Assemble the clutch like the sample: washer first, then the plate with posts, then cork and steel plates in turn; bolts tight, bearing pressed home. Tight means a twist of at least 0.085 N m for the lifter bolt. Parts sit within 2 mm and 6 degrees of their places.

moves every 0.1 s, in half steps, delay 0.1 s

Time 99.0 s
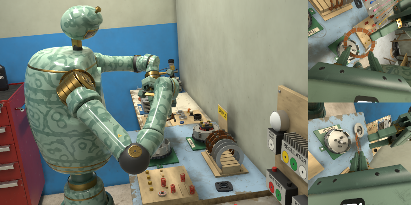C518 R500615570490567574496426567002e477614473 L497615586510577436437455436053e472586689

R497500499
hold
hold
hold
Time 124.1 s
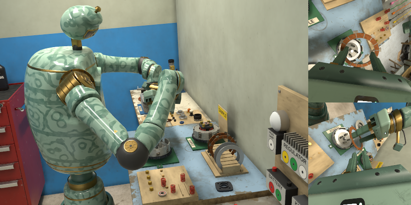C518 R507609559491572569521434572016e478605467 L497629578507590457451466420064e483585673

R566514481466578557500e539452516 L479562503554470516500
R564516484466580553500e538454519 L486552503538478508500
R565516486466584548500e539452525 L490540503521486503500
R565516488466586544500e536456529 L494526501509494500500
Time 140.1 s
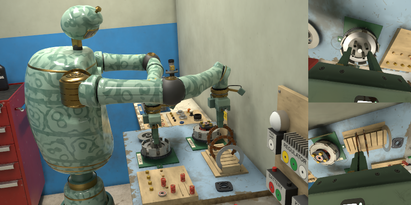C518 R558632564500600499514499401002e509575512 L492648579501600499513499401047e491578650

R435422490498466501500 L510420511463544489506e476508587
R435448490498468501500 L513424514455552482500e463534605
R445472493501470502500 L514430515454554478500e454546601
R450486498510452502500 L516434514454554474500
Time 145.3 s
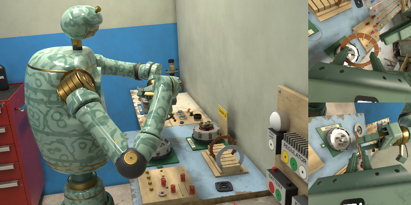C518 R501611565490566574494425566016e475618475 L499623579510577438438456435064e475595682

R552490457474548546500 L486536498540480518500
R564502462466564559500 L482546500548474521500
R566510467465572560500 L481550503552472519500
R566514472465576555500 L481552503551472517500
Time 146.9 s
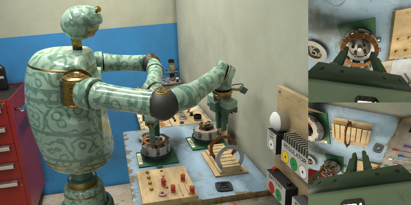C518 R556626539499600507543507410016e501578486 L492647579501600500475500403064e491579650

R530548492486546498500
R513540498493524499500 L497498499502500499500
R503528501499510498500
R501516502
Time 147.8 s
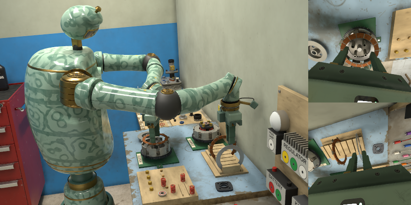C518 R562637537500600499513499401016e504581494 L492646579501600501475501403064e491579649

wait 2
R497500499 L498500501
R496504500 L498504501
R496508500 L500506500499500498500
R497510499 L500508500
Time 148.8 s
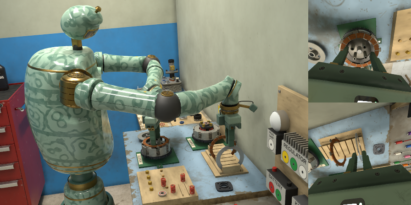C518 R562640537500600499513499401016e504582494 L492649579502600500475501403064e491581649

R498508501 L498510501
R500508500 L498510501
R500506500 L500508500
L500508500
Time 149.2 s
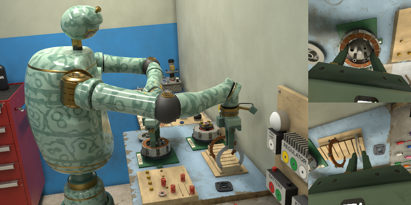C518 R562642537500600499513499401016e504583494 L492651579502600500475501403064e491583649

R498500501500500500484 L500508500
R500498500 L500508500
L498506501
hold
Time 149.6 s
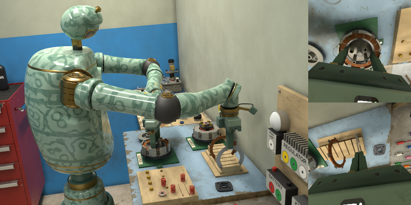C518 R562642537500600499513499401001e504584494 L492654579502600500475501403064e490585649

hold
L500500500500500500490
L500500500500500500490
hold
hold
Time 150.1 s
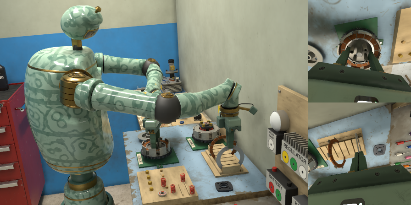C518 R562642537500600499513499401001e504583494 L492654579502600500475500403054e490585650

hold
hold
R498480501 L498480501
R496456500 L498458501500502500503
R488424499500496500500 L501436502493504499500
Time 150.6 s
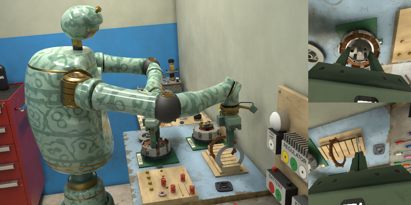C518 R562639537500600499513499401001e504583494 L492651579502600500475501403055e490584650

R479404497500490500500 L504422505483510497500
R455406495500478500500 L509412509465522493500e479494584
R434424492500466500500 L513408514447530488488e459530612
R436450491498468501500 L518412518443534483500
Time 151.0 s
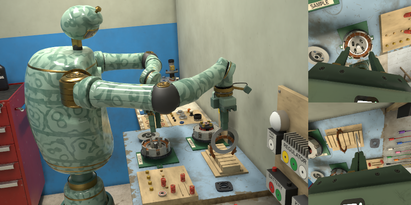C518 R555621536501600499525499403001e503573489 L494633580505598480463483408057e489578660

R448472494500470500500 L519422520443532479500
R452488506507454501500 L517438516453524481500
R444494518516432501500 L511456513465518484500
R441496529523414497500e481542471 L505472506477512489500
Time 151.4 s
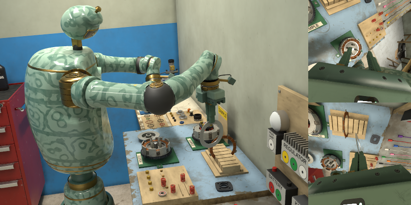C518 R543615537501600503554502416001e499571480 L498618584509582444442459430045e477587682

R440498536529404495500 L504484503488506493500
R440500541530402489500 L503492501494502496500
R440500541531402482500
R440500541534402474500
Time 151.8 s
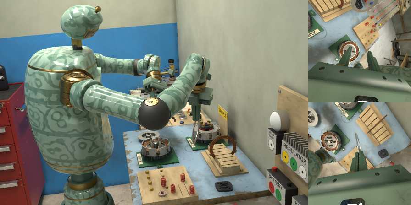C518 R530615546497597524596509474001e494581475 L498615585510577437437455436045e473591687

R442500542537404471500
R444500541536408464500
R444500541536410460500e473570500
R444498541536414456500
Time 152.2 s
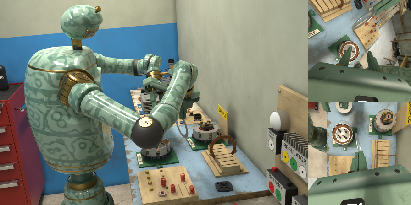C518 R518615555495589546588482544001e489593472 L498615585510577436437455436045e473591687

R444498541538416450500
R444498541539420443500
R446498540538426441500e458580523
R456500533533440448500e461570526
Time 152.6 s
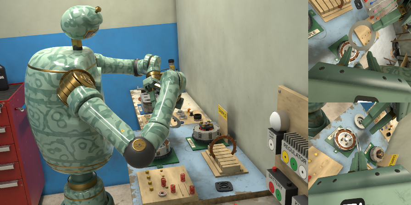C518 R507615564492577563542445572001e482609473 L498615585510577437437455436045e473591687

R466500526527456460500e469554522
R478498515518472473500e478536515
R487498509510484484500
hold
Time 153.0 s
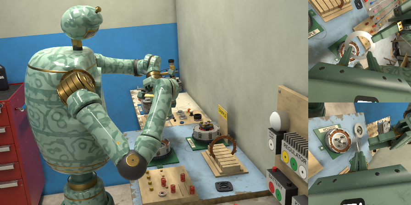C518 R500615569490566574496425566001e475621478 L498615585510577437437455436045e473591687

R496500502501498497500
hold
hold
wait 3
L498510492
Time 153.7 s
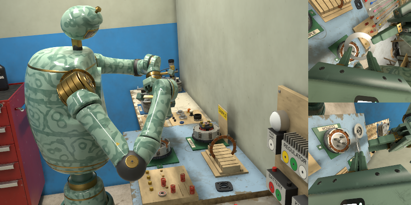C518 R499615570490565575491424565001e474622479 L498615585510577437437455436045e473591687

L498522483498500501500
L498528479
L500528478
L500520482
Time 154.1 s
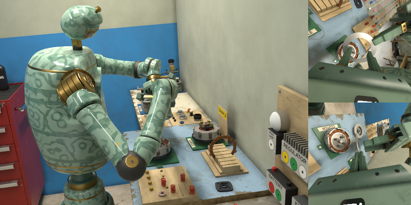C518 R499615570490565575491424565001e474622479 L498618582509576436437455437045e473594684

L499512489
L500506496
L499502498500500500514
hold
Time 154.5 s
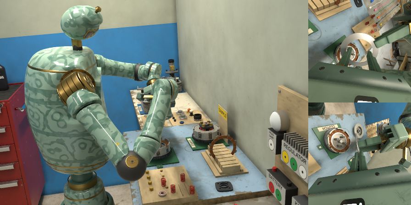C518 R499615570490565575491424565001e474622479 L498622579509576436437454437045e474596682

hold
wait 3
R500500500500500500515
hold
hold
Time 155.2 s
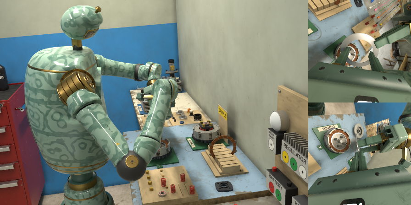C518 R499615570490565575491424565013e474622479 L498622579509576436437454437057e474596682

hold
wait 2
R499492494
R502482481
R508474467497504504500 L498504501504496505500
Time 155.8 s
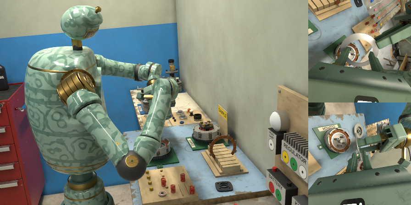C518 R499614569490565575491424565016e474622478 L498622579509576436437454437057e474596682

R516468459494510510500 L496512500512488512500
R530474461486526527500 L490522498523476520500
R549488472475548548500 L486534498536462529500
R561500483466564559500 L484544499544452532500
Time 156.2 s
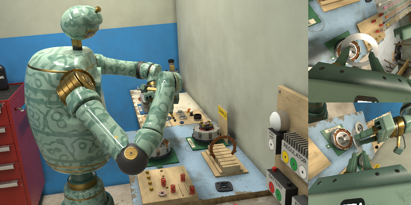C518 R504609561491570571512430570016e476613471 L497626579508585448452457423057e478593679

R564510491465572560500e547440510 L485546501547448528500
R562514494466576557500e543448519 L483548502547448524500
R563514496466580553500e543448524 L483552502545448518500
R562516499466582548500e543450528 L487550502537456511500
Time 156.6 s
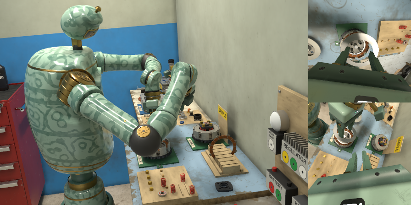C518 R518611558492583556574468559016e487599472 L494637579503598483493483402057e488580662

R561518501466586544500e541454533 L489542501525470506500
R562518503468588538500 L494530501515484504500
R560518504468590534500 L496518500
R561522501468594529500 L497510499500498500500
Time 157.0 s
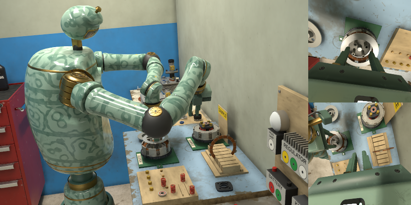C518 R532615558495592538600505502016e496589479 L492646579501600501513501401057e491577650

R561524501469594524500
R561526501470594521500 L500500500500500500500
R562530503472596516500
R560540504471596510500
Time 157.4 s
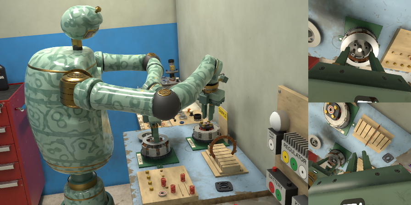C518 R546621557497598518573514434016e503579490 L492647579501600501514501401057e491578649

R555548504474592506500 L498498501
R544550503480574501500
R528546502487548497500
R514538502493526499500
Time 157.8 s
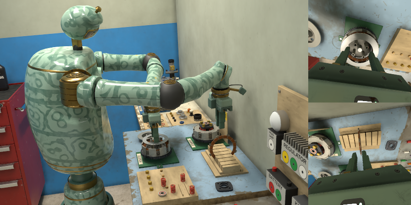C518 R558631557500600501521501402016e507576504 L492647579501600501514501401057e491578649

R505526502497512499500
R499514503
hold
hold
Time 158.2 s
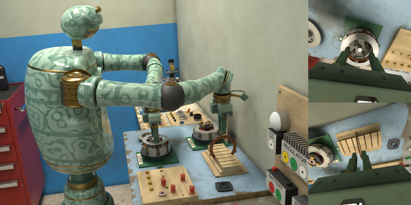C518 R559635557500600499512499401016e508578507 L492647579501600501514501401057e491578649

hold
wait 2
R500502500 L500502500
R500506500 L500504500
R500508500 L498508501
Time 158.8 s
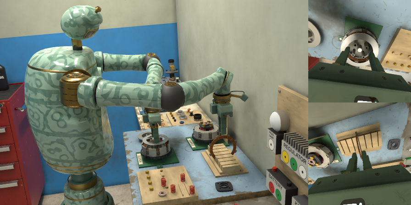C518 R559636557500600499513499401016e508579507 L492647579501600501514501401057e491578649

R500508500 L497510499
R500508500500498500500 L499510498498500501500
R500508500 L500510500
R500508500 L498510501
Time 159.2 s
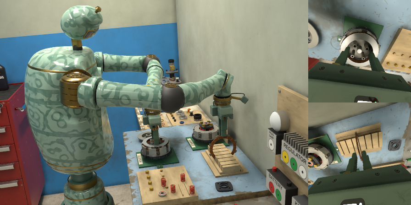C518 R559638557500600499513499401016e508580507 L492650579500600500514500401057e491580649

R498510501 L498510501
R498510501 L498510501
R500508500 L500510500
R500504500 L500508500
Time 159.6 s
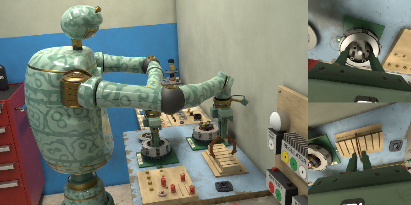C518 R559640557500600499513499401016e508581508 L492652579500600500514500401057e491582649

L499506498
L497506499
hold
hold
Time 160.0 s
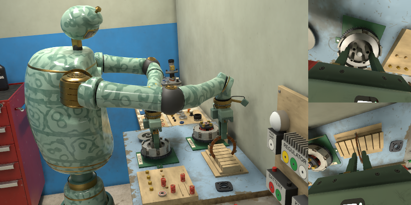C518 R559641557500600499513499401016e507581508 L492654579501600500514500401057e491583649

R498500501500500500484
hold
hold
R499498498
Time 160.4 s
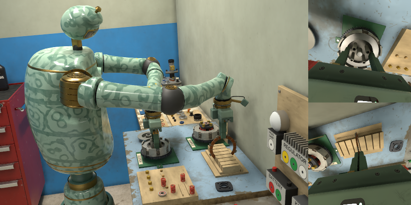C518 R559641557500600499513499401002e507581508 L492654579501600500514500401057e491583649

L500500500500500500490
hold
hold
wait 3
R498480501 L498484501
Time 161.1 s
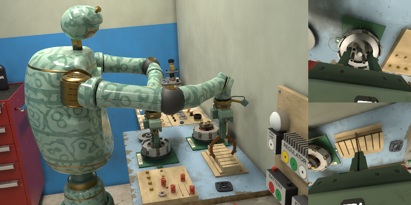C518 R559641557500600499513499401002e507581507 L492654579500600500514500401047e491583649

R498458501 L498466501
R493426499500496500500 L500446500497504499500
R480404496500490500500 L501432502492510497500e499470525
R456406493500478500500 L506424508477528494500
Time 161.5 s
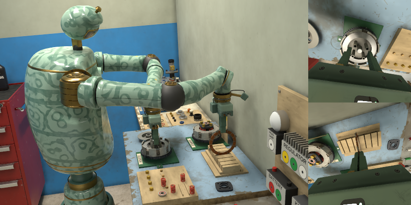C518 R559632557500600499515499401002e508577506 L492647579501600499513499401047e491579650

R436424491500468500500 L511424513461544488506
R436448491498468501500 L513426514455552482500
R445470493501470502500 L513430514454554478500
R450486498508454503500 L516436514455552473500
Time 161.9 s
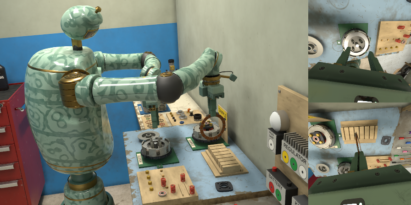C518 R548616556502600499534498406002e506568497 L494630581505596474483475405053e486580667

R447494506516432501500e488534461 L516442514458548469500
R444498512523414497500 L510454511466536472500
R442500513528406493500 L508468507476524478500
R444502514531402487500 L504480505484516486500
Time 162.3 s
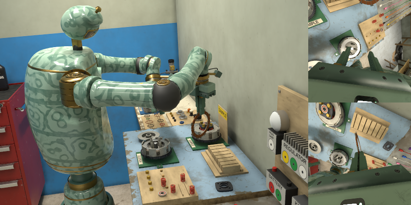C518 R536614557500599510574507433002e503574489 L497618584509582444446457428053e476589683

R445502516533404481500 L504488503491510491500
R445502516533404477500e472570471
R445500516535406472500e469572477
R448500517534408465500e466572481
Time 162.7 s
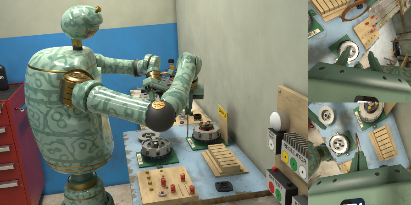C518 R524615561497594533600503502002e497587481 L498615585510577437437456436053e473592686

R448502517536410460500
R448502517538414455500
R450500516538418450500
R449500514538422446500e449578501
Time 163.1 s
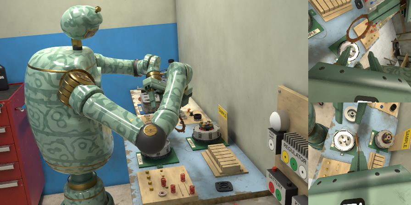C518 R513615565493584554573467561002e489603478 L498615585510577437437456436053e473591686

R452500515537428444500e446580509
R458500514533440448500
R467500510526454458500
R477500507518470469500
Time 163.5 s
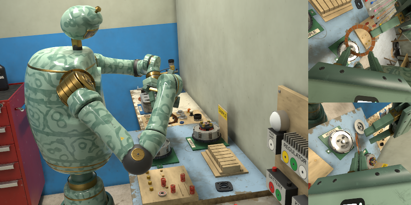C518 R503615569491570570514431571002e478619479 L498615585510577437437456436053e473591686

R487500504511482481500
hold
R498500501
R498500501500500500500
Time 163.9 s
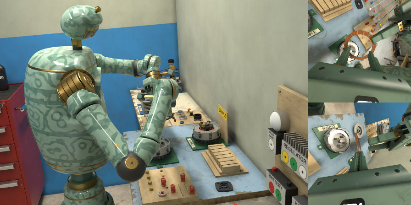C518 R500615570490565575491424565002e474624481 L498615585510577437437456436053e473591686

hold
hold
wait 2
L500508491497500499500
L502518481497502499500
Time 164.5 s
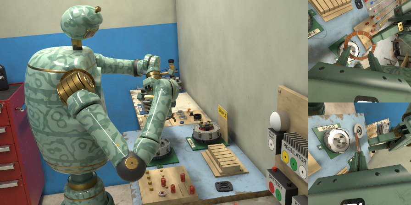C518 R499615570490565575491424565002e474624481 L498615585510577437437456436053e473591686

L501526475
L503526474
L502520481
L500512491e499518489
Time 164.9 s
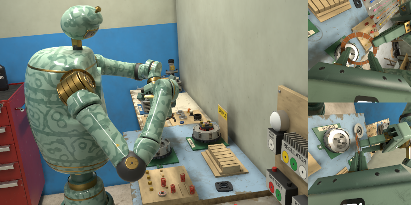C518 R499615570490565575491424565002e474624481 L499621580509576436437455437053e474596683

L500506496e497514495
L499502498500500500514e499504498
hold
hold
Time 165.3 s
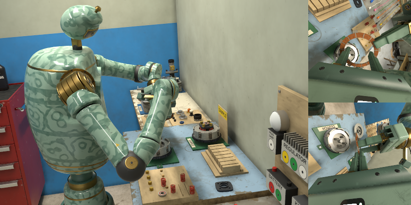C518 R499615570489565575491424565002e474624481 L499622579509576436437455437065e474598681

hold
hold
hold
R500498500500500500514
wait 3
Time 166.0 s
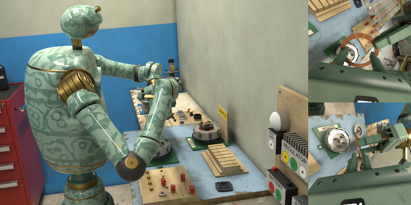C518 R499615570489565575491424565016e474624481 L499622579509576436437455437065e474598681

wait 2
R498494492
R501482479
R508472462495506504500 L497504499504498503500
R516466446490516516500e511450454 L496510500512494505500
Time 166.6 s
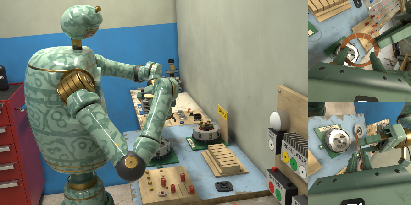C518 R500613568489565575491424565016e474622479 L499622579509576436437455437064e474598681

R525476441478534533500e515436448 L491522500526486512500
R533496446467554550500e521422452 L486536498538480519500
R536510451461570557511e523418460 L482546500548474521500
R536516456460576555500e521430474 L480550501552472519500
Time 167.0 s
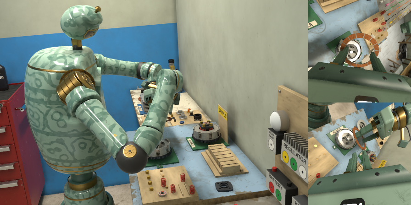C518 R505609556491574566526437573016e477608468 L497627579508587452447462424064e480592675

R536518460459582553500 L480552501551472517500
R535520463459586549500 L483554502546472513500
R536524464462588541500 L487550502536478509500
R535526467463590534500 L492540502522486505500
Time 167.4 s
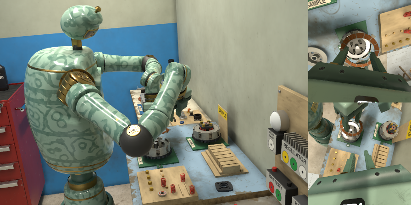C518 R513613546493588546585480550027e482594464 L493639579503599488469490406064e489581657

R535532467462592527500 L495528503512494501500
R535540467462596523500 L496518502504498500500
R535556467464598518500e520488517 L497510499
R535574467466598512500e516506519 L499504498500500500500
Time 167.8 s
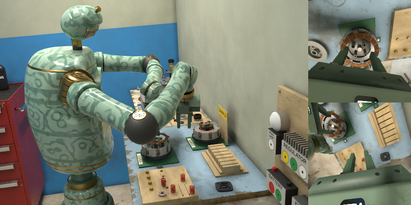C518 R520619539497597526600505493027e486586466 L492646579501600500475500403064e491581650

R531590472472584507500
R523602478480564501500
R513596485486542498500 L498498501
R505574493492522497500
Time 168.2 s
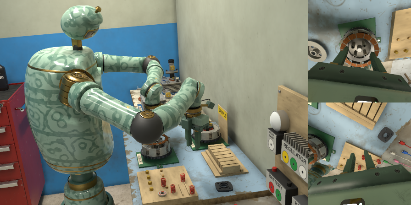C518 R527640532499600502569502428027e489589470 L492647579501600500475500403064e491581650

R500550500499508498500
R499530503
R500514500
hold
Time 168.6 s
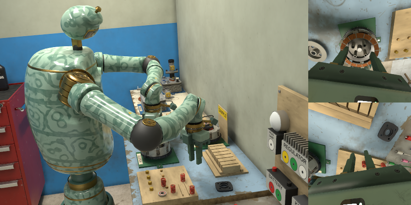C518 R528652531500600499561499421027e488595471 L492647579501600500475500403064e491581650

R498500501
hold
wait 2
L500500500
L499504498
